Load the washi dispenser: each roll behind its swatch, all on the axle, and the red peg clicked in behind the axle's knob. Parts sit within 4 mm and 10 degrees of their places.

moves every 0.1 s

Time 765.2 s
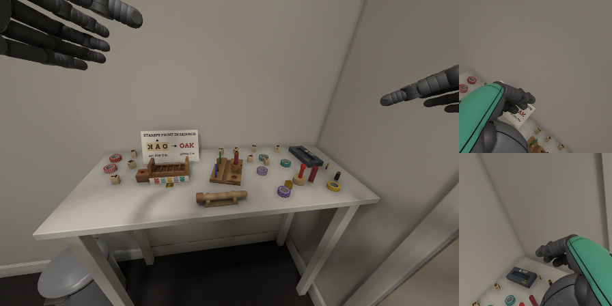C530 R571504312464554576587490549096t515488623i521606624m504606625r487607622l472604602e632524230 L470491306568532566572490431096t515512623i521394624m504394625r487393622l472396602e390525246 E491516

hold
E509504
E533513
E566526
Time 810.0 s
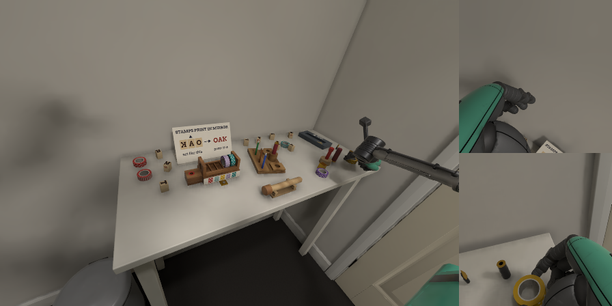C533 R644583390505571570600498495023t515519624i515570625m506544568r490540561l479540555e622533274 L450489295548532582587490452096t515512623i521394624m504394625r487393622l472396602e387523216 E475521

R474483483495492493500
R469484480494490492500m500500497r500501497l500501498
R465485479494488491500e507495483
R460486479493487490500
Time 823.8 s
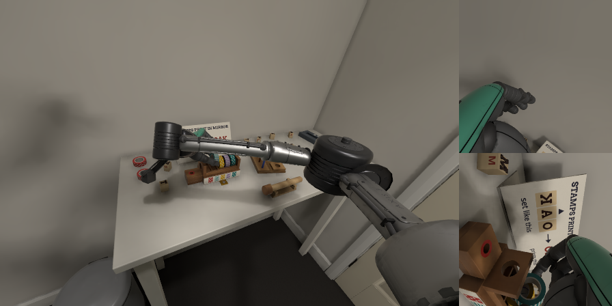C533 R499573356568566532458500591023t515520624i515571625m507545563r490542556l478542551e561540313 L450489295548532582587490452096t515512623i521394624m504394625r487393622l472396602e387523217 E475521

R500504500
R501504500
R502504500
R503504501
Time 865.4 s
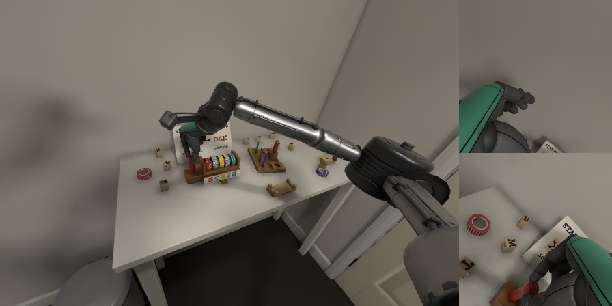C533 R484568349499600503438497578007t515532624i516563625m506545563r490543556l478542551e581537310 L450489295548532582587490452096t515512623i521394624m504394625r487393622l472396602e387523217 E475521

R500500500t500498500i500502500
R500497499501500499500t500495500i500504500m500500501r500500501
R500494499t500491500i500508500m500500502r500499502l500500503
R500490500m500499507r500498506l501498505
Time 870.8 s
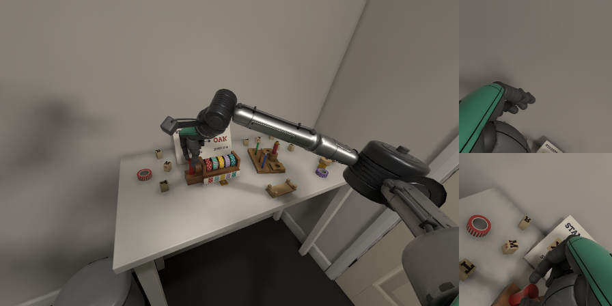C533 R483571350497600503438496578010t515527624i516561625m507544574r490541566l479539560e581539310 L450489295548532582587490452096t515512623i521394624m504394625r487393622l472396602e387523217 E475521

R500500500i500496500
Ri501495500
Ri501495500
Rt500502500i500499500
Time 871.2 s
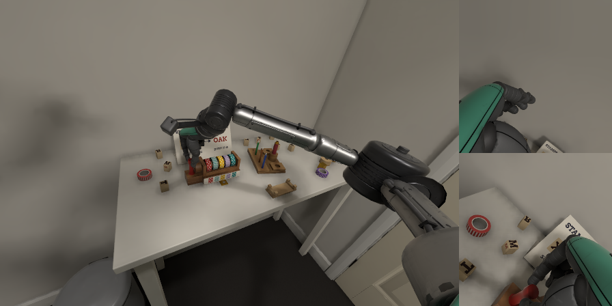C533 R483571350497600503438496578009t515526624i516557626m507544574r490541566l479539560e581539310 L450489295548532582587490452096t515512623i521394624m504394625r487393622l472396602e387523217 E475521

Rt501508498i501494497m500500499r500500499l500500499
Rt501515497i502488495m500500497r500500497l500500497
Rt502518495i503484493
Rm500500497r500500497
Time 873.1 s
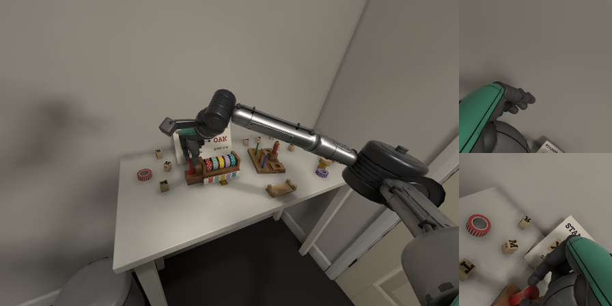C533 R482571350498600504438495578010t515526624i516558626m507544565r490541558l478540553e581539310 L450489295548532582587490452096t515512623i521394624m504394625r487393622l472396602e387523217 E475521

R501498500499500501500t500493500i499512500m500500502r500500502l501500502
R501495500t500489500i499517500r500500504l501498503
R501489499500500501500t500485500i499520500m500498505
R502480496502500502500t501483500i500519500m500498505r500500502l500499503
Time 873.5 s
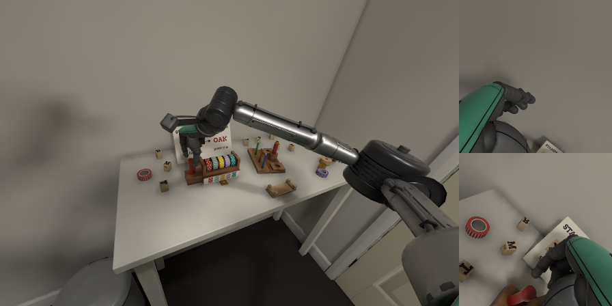C533 R483569350496600503438495578029t515515625i515574626m507544567r490540562l479538556e581539310 L450489295548532582587490452096t515512623i521394624m504394625r487393622l472396602e387523217 E475521

R506471490506500504500t500486500i500515500m499500506r500500502
R513465482512500508500t500492500m499501504r500500502
R518462474516500511500t500499500r500500502l500500502
R521462470518500513500r500500502
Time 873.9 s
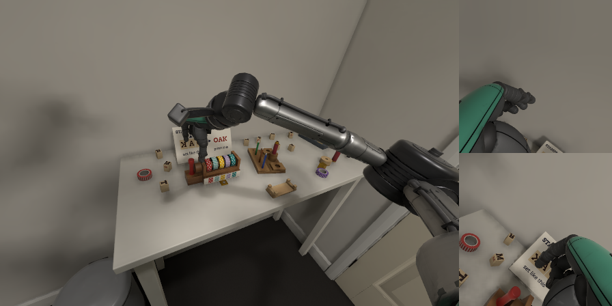C533 R487555343485597520440476576049t515503625i515589626m506544573r490540564l479538558e591536305 L450489295548532582587490452096t515512623i521394624m504394625r487393622l472396602e387523217 E475521

R518468473517500511500m500500501r500500502
R512478481512500508500l500501501
R506488490506500505500
R502496497
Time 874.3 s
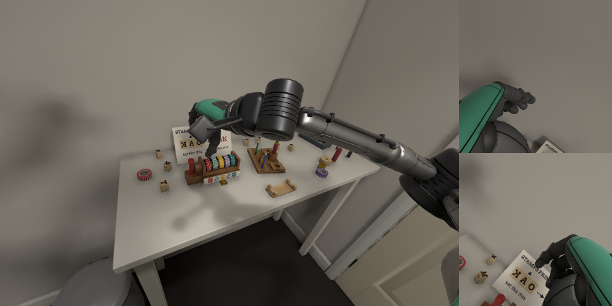C533 R492544335473589538445454569047t515504625i515589626m506544574r490540566l478539559e602535299 L450489295548532582587490452096t515512623i521394624m504394625r487393622l472396602e387523217 E475521

hold
Rl501500500
hold
hold
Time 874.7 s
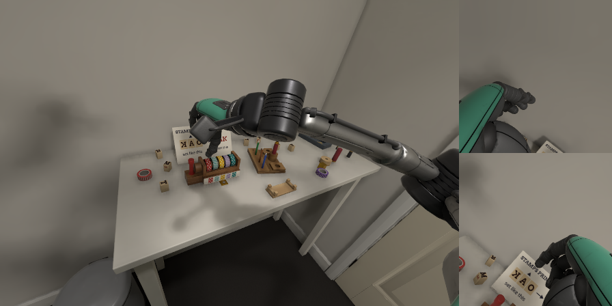C533 R492544335473589537445454569047t515504625i515589626m506544574r490540566l479539559e602535299 L450489295548532582587490452096t515512623i521394624m504394625r487393622l472396602e387523217 E475521

hold
hold
hold
hold
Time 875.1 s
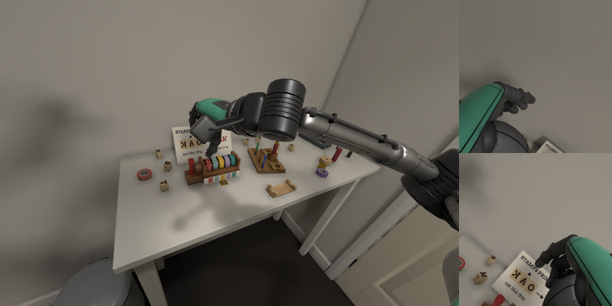C533 R492544335473589537445454569047t515504625i515589626m506544574r490540566l479539559e602535299 L450489295548532582587490452096t515512623i521394624m504394625r487393622l472396602e387523217 E475521

hold
hold
hold
hold
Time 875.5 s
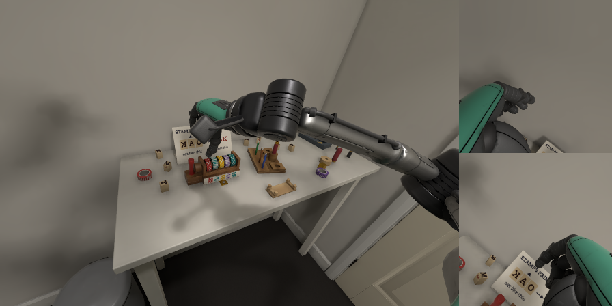C533 R492544335473589537445454569047t515504625i515589626m506544574r490540566l479539559e602535299 L450489295548532582587490452096t515512623i521394624m504394625r487393622l472396602e387523217 E475521

done
